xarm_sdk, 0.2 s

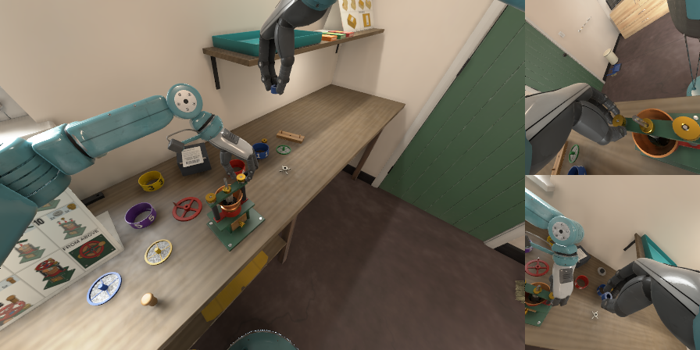R 537 -27 405, 0 0 -100, 87 50 0, 10, tips 15 34 124, 24 60 125, 6 59 125. L 514 61 176, 1 -1 -100, 6 100 -1, 20, tips 18 -28 124, 23 -67 126, 4 -59 124. Base. Head 0 45. Camera 167 0 523, 71 0 -71, 0 -100 0
right.set_servo_cartesian([537.4, -26.9, 404.9, -180.0, 0.0, 119.9])
right.set_gripper_position(89)
right.move_thumb(14.8, 34.4, 124.3)
right.move_index(24.1, 59.8, 124.9)
right.move_middle(6.2, 59.0, 124.8)
left.set_servo_cartesian([514.0, 61.3, 175.6, -179.6, 0.4, 176.4])
left.set_gripper_position(177)
left.move_thumb(17.5, -28.2, 124.3)
left.move_index(23.3, -67.1, 125.9)
left.move_middle(4.5, -59.4, 124.4)
base.move(0.0, 0.0, 0.0)
head.move(0.0, 45.0)

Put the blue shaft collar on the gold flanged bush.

right.set_servo_cartesian([536.8, -26.9, 405.0, -180.0, 0.0, 119.9])
right.set_gripper_position(0)
right.move_thumb(16.1, 42.4, 122.1)
right.move_index(23.1, 55.1, 123.5)
right.move_middle(6.1, 57.2, 124.6)
left.set_servo_cartesian([510.7, 60.9, 175.5, -179.9, -0.1, 176.1])
left.set_gripper_position(278)
left.move_thumb(16.1, -21.6, 124.3)
left.move_index(23.3, -73.1, 125.9)
left.move_middle(5.0, -71.1, 125.4)
base.move(-0.1, 0.1, 0.0)
